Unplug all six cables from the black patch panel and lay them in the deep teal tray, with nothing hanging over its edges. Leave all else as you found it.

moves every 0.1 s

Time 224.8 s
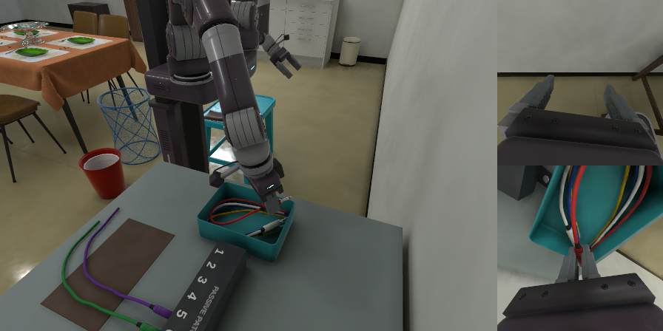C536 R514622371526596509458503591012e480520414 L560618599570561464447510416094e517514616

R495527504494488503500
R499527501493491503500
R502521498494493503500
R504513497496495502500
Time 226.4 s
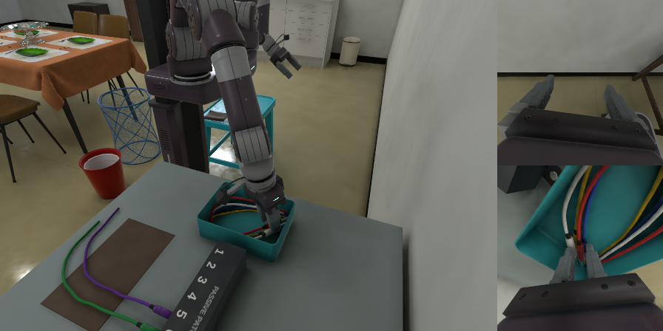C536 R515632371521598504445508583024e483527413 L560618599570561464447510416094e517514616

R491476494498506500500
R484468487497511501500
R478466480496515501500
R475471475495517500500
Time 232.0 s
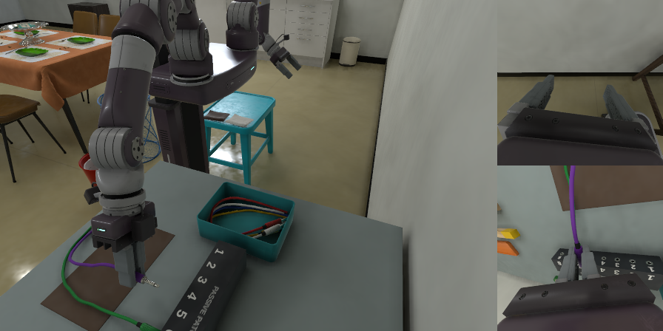C536 R450613323501592461537536586012e454526403 L560618599570561464447510416094e517514616

R505445505500502498500
R510445502499504498500
R514446500499504497500
R518447498499505496500e507477513
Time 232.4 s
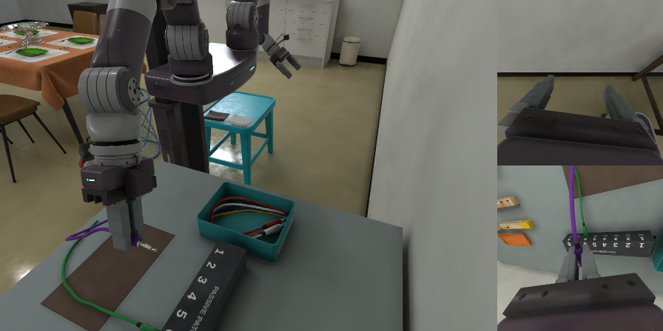C536 R455591324502591459543537583012e456512410 L560618599570561464447510416094e517514616

R520447497498506495500e508480511
R522448496498507495500e509481510
R524448495498507495500e509483508
R528451494497508494500
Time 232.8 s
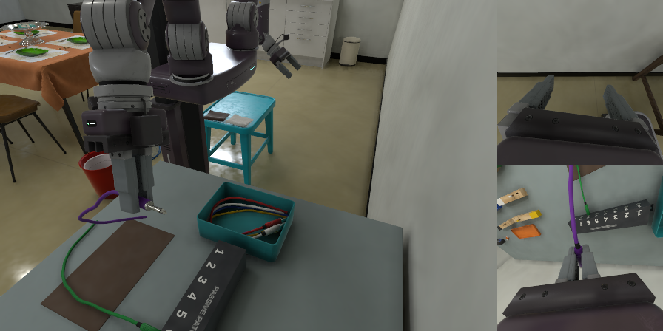C536 R464569322504589455554536576012e460504414 L560618599570561464447510416094e517514616

R532454493496509493500
R537459491496510492500
R539465490495511491500e515490500 Le500500499
R540474490495511491500e515494499
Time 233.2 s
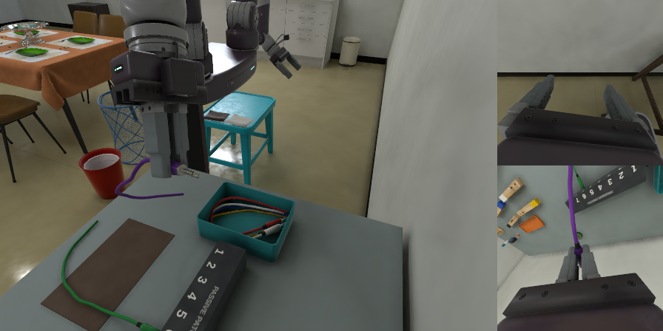C536 R479553318507585448569534564012e465499416 L560618599570561464447510416094e517514616

R538481490495510492500e515499498
R533489492496509493500e514503497
R528493493496508494500e512503498
R521497495497506495500
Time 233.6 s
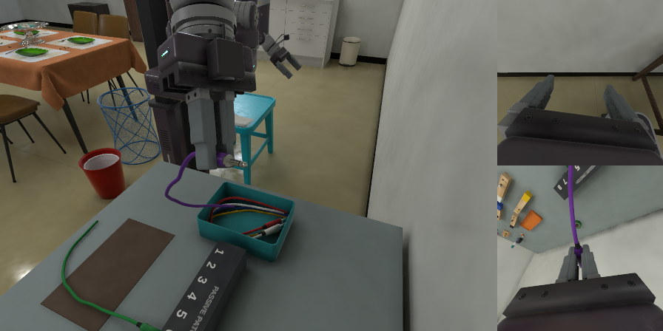C536 R493549315507582443579530553012e471500415 L560618599570561464447510416094e517514616

R515498496498504496500
R508499498
hold
hold
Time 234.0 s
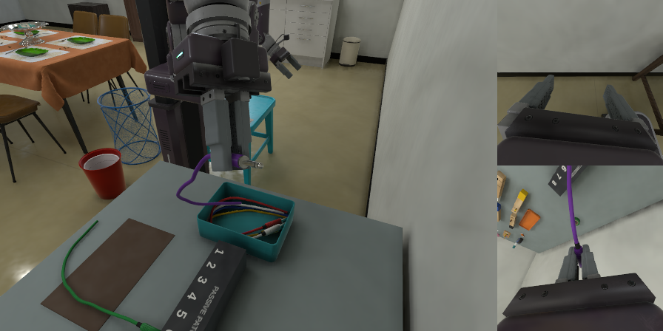C536 R496548314508581442582528551012e473500414 L560618599570561464447510416094e517514616

hold
hold
hold
R499499500
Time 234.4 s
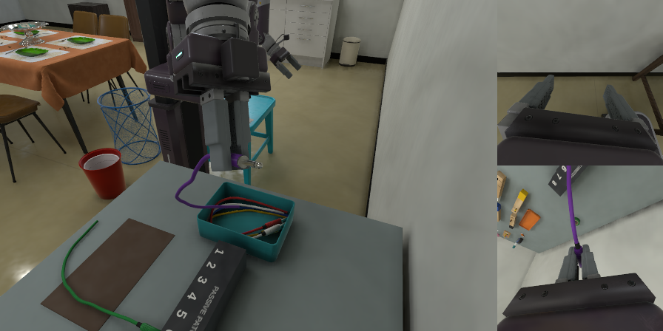C536 R496548314508581442581528551012e473500414 L560618599570561464447510416094e517514616

R498499500
hold
hold
hold
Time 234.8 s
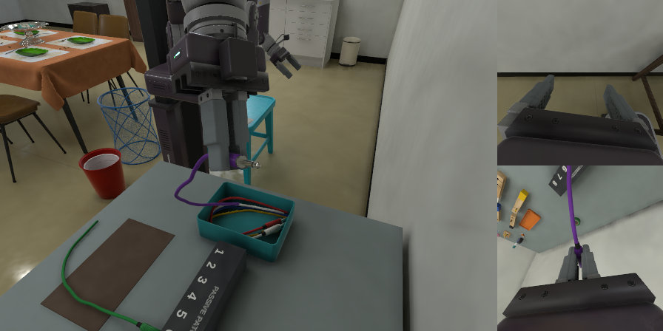C536 R495548314508581442581528551012e473500414 L560618599570561464447510416094e517514616

hold
hold
hold
hold
hold
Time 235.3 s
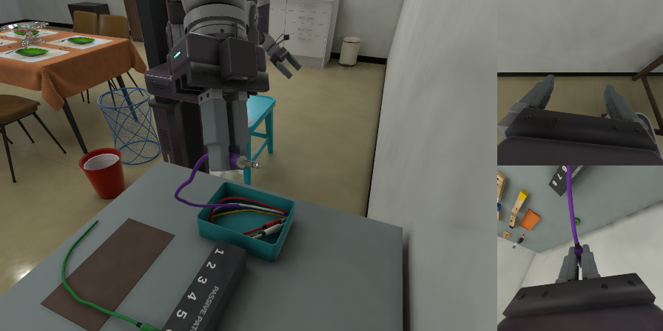C536 R495548314508581442581528551012e473500414 L560618599570561464447510416094e517514616

R502505502501503499500
R505511503503507499500
R509519504505511498500
R512525506507513497500
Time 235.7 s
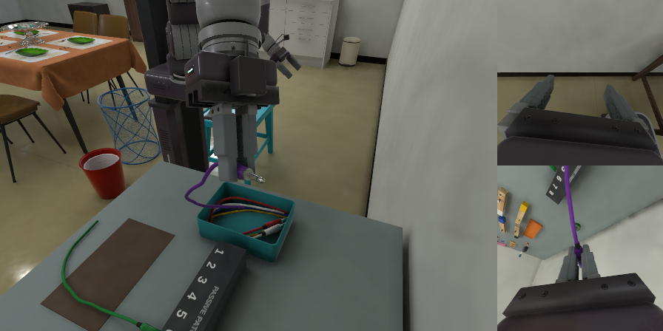C536 R498554315504584445588524542012e475502413 L560618599570561464447510416094e517514616

R514530508508515495500
R515534511508516494500
R517539515509515493500
R519543519509513492500
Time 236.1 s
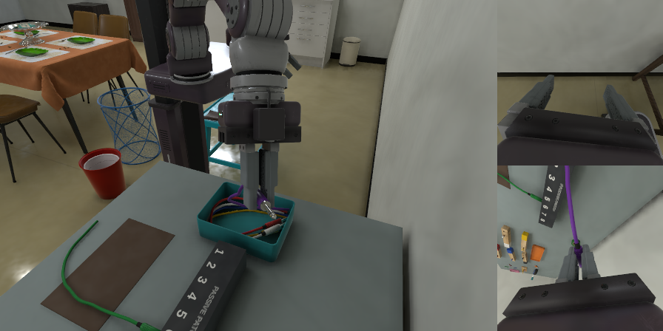C536 R505570320501590456597511524012e480508410 L560618599570561464447510416094e517514616

R520545523509509491500
R520546526508504490500
R518545530507497491500
R517542532506491492500
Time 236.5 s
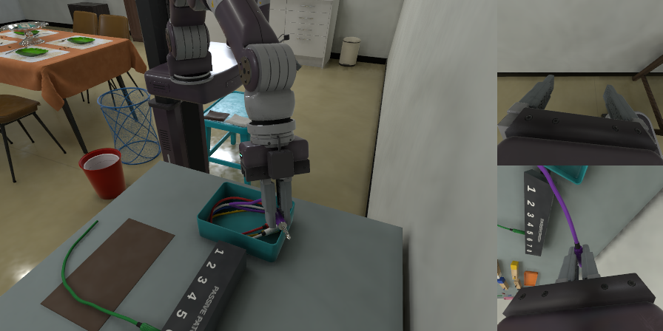C536 R514590331511593466598497522012e482512410 L560618599570561464447510416094e517514616

R514536531505486493500
R512530529504482495500
R509524525503480496500
R508519521502480497500
